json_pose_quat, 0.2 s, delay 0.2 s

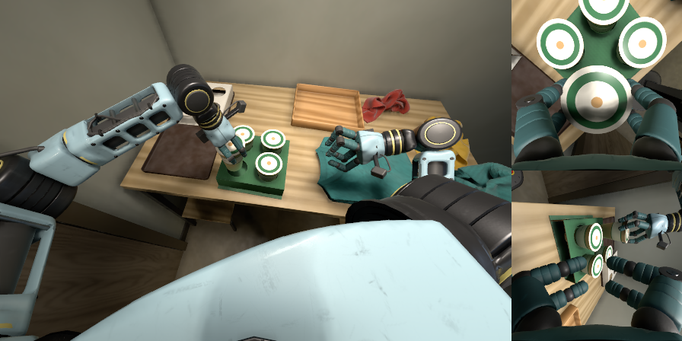R 300 -303 1000, 44 76 -48, 29 39 88, 22, tips 19 -19 109, 19 19 109, -19 19 109, -19 -19 109. L 434 -72 975, 7 -24 -97, -97 -23 -1, 71, tips 19 44 131, 19 -44 131, -19 -41 132, -19 42 132. Base. Camera 114 -27 1388, 46 -18 -87, -37 -93 0
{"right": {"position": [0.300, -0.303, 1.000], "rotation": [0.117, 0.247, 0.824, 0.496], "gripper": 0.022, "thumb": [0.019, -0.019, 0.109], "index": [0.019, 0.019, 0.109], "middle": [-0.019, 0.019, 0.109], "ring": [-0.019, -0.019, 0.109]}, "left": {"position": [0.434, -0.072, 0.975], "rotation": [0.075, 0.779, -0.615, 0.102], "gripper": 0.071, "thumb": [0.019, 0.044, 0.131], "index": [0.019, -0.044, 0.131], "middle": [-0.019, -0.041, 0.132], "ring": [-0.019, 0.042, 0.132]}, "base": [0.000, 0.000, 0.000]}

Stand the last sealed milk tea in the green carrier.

{"right": {"position": [0.300, -0.302, 1.000]}, "left": {"position": [0.430, -0.077, 0.975], "rotation": [0.078, 0.776, -0.617, 0.102], "gripper": 0.056, "thumb": [0.019, 0.036, 0.131], "index": [0.019, -0.029, 0.131], "middle": [-0.019, -0.031, 0.131], "ring": [-0.019, 0.031, 0.131]}}
